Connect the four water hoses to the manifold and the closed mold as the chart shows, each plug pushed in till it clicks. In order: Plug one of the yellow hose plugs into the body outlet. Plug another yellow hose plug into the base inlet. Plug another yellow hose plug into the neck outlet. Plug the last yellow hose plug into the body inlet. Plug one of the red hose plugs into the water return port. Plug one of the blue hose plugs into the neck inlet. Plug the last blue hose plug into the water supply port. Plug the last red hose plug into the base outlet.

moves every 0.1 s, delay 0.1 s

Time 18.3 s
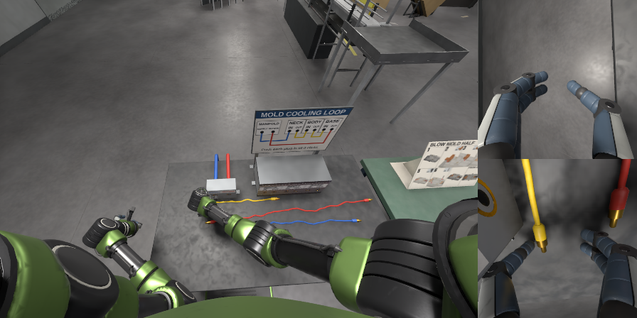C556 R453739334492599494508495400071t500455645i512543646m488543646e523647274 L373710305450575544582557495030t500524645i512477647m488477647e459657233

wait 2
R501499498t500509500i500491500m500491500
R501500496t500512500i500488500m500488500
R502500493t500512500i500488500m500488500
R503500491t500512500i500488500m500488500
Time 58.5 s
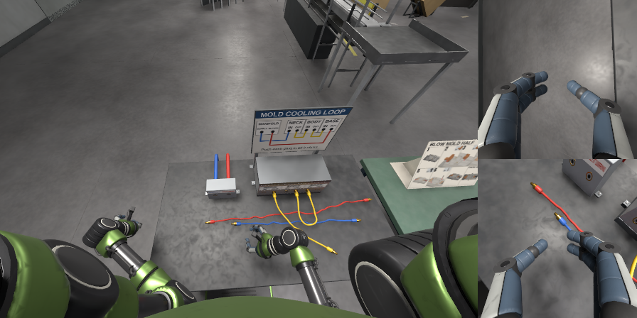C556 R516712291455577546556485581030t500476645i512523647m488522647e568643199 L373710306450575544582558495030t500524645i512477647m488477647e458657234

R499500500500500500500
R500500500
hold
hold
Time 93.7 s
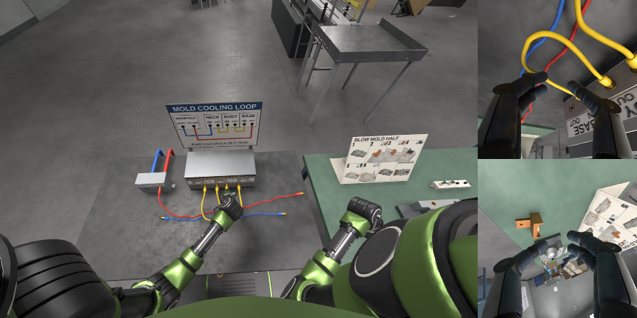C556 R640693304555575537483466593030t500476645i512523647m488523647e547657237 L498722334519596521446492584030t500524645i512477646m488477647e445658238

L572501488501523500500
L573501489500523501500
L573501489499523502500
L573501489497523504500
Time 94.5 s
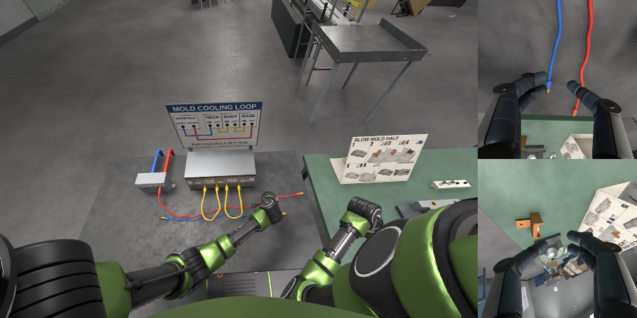C556 R640693304555575537483466593030t500476645i512523647m488523647e547657237 L545724327518598507491495599030t500524645i512477646m488477647e466655254

L541515493493504508500
L523516495495502506500
L507512497
hold
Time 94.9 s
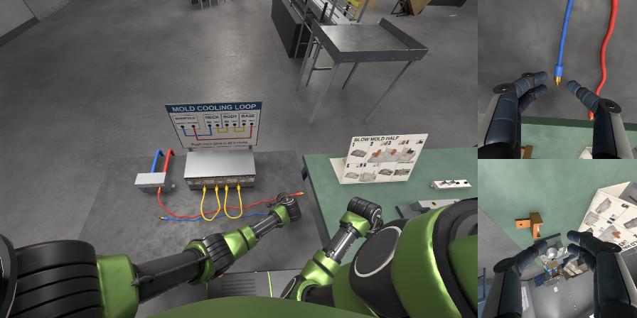C556 R640693303555575537483466593030t500476645i512523647m488523647e546657237 L558729325509600498496503600030t500524645i512477646m488477647e483647264

L498501499
hold
hold
hold
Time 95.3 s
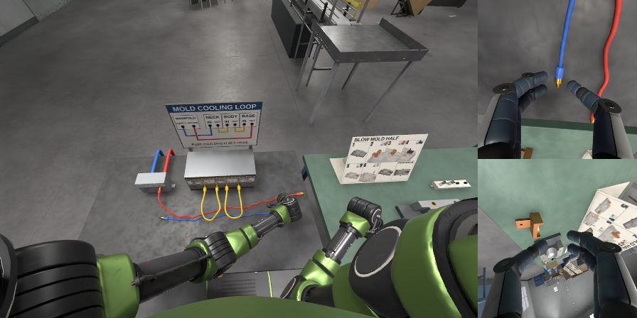C556 R640693303555574537483466593030t500476645i512523647m488523647e547657237 L559730325509600497496503600030t500524645i512477646m488477647e485646265

hold
hold
hold
hold
hold
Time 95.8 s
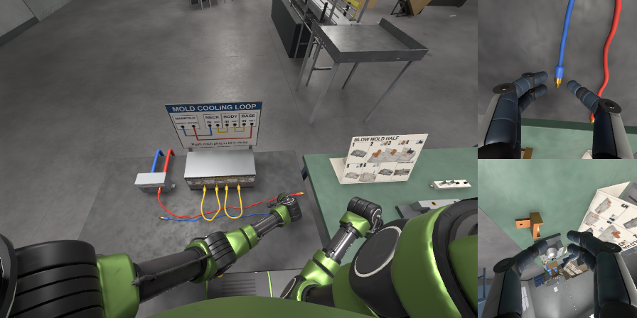C556 R640693303555575537483466593030t500476645i512523647m488523647e546657237 L558730325509600497496503600030t500524645i512477646m488477647e485646265

hold
L499499499
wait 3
L499503500
L500507500
L500514501
L501519501500501500500
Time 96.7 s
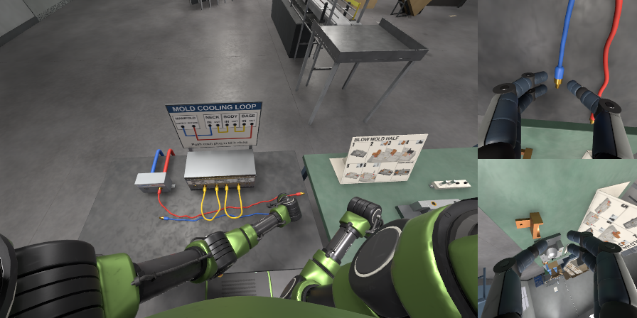C556 R640693303555575537483466593030t500476645i512523647m488523647e547657237 L558731325509600497496503600030t500524645i512477646m488477647e485646265

L500522500
L500521499
L499517499
L499511499500500500500
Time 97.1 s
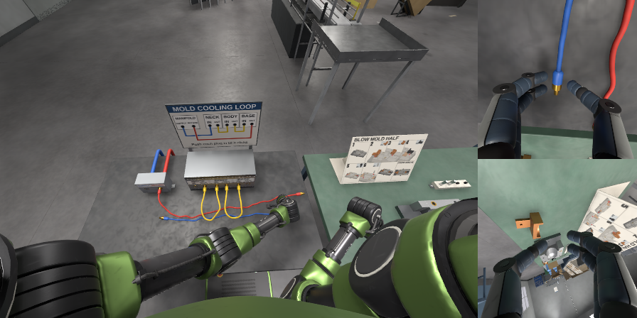C556 R640693303555575537483466593030t500476645i512523647m488523647e546657237 L559738326509600497497503600030t500524645i512477646m488477647e490643268

hold
L499502499
hold
hold
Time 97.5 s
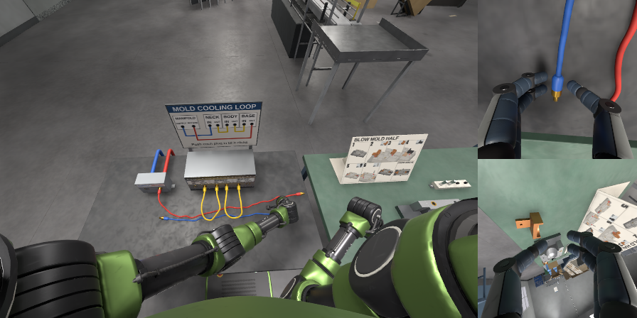C556 R640693303555575537483466593030t500476645i512523647m488523647e546657237 L559740326509600497497504600030t500524645i512477646m488477647e491642269

hold
Lt500497500i500504500m500504500
Lt500496500m500505500
Lt500496500i500504500m500505500
Lt500496500i500505500m500505500
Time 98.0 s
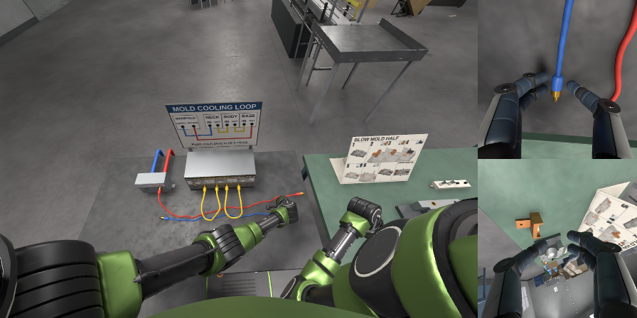C556 R640693303555575537483466593030t500476645i512523647m488523647e547657237 L559740326509600497497503600026t500522645i512479646m488479647e491642269

Lt500496500m500505500
Lt500496500i500504500m500505500
Lt500496500i500505500m500505500
Lt500501500m500501499
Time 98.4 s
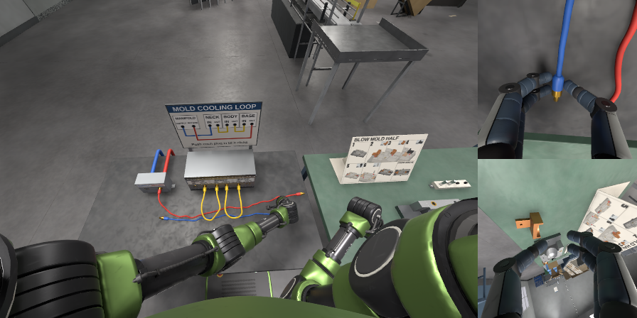C556 R640693303555575537483466593030t500476645i512523647m488523647e547657237 L559740326509600497497503600017t500518645i512484646m488485647e491642269

Lt500499500i500501500m500502499
Lt500488495i500509496m500511496
Lt500476488i500517492m500519492
Lt500468482i500524488m500525488
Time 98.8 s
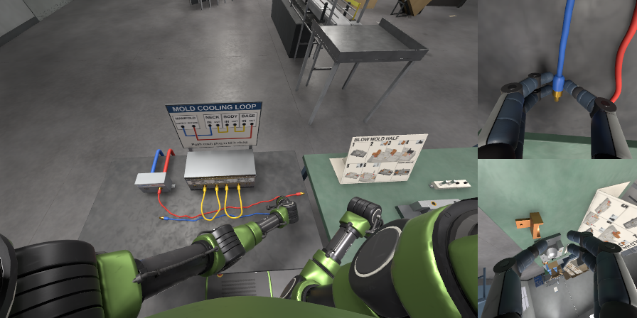C556 R640693303555575537483466593030t500476645i512523647m488523647e547657237 L559740326509600497497504600014t500517645i512486647m488486646e491642269

Lt500470483
Lt500472484
Li500524488m500525487
hold
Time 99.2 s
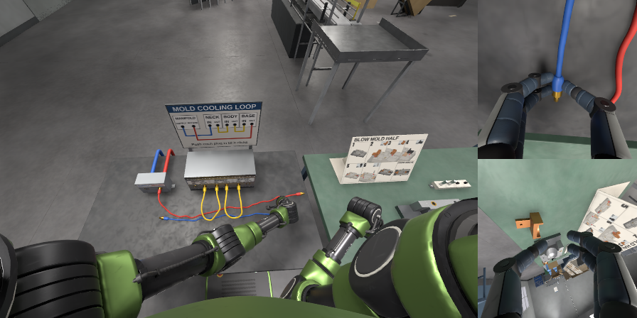C556 R640693303555575537483466593030t500476645i512523647m488523647e546657237 L559741326509600497497504600011t500515644i512486646m488487646e491642269

hold
L499494499
L498488499501500499500
L493481498503498495500
L487477496506495491500
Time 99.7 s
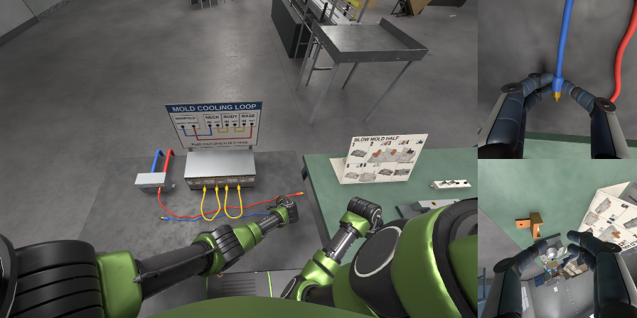C556 R640693303555575537483466593030t500476645i512523647m488523647e546657237 L559739326509600497497503600011t500514643i512486646m488487646e490643268

L481479494507489489500
L479483493507484489500
L479489494505480489500
L480493495504478490500
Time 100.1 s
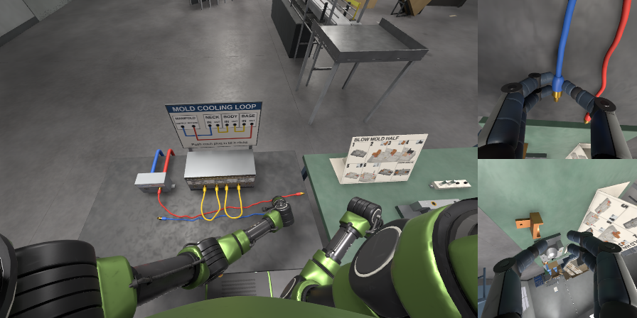C556 R640693303555575537483466593030t500476645i512523647m488523647e547657237 L555733325519598505487498599011t500514643i512486646m488487646e478651260

L480495495503477490500
L480496495502477490500
L480497494501477490500
L480497494500477490500
